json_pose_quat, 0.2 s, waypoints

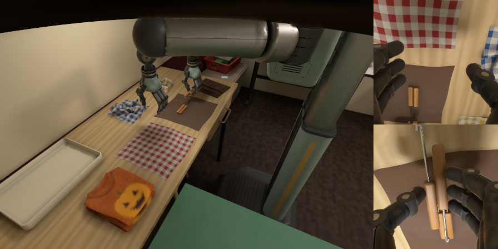R 497 -105 846, 1 -1 -100, -99 12 -1, 24, tips 0 -21 144, 23 20 147, 0 21 146, -23 22 146. L 555 206 916, 1 0 -100, 100 -1 1, 74, tips 0 47 145, 23 -45 147, 0 -45 147, -23 -45 147. Base. Camera 92 842 1446, 32 -70 -64, -91 -42 1
{"right": {"position": [0.497, -0.105, 0.846], "rotation": [0.002, 0.663, -0.749, 0.007], "gripper": 0.024, "thumb": [0.000, -0.021, 0.144], "index": [0.023, 0.020, 0.147], "middle": [0.000, 0.021, 0.146], "ring": [-0.023, 0.022, 0.146]}, "left": {"position": [0.555, 0.206, 0.916], "rotation": [0.003, 0.711, 0.703, 0.004], "gripper": 0.074, "thumb": [0.000, 0.047, 0.145], "index": [0.023, -0.045, 0.147], "middle": [0.000, -0.045, 0.147], "ring": [-0.023, -0.045, 0.147]}, "base": [0.000, 0.000, 0.000]}

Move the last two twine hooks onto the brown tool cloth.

{"right": {"position": [0.498, -0.065, 0.846], "rotation": [0.003, 0.670, -0.743, 0.007], "gripper": 0.009, "thumb": [0.000, -0.012, 0.141], "index": [0.023, 0.014, 0.145], "middle": [0.000, 0.015, 0.144], "ring": [-0.023, 0.016, 0.145]}, "left": {"gripper": 0.075}}
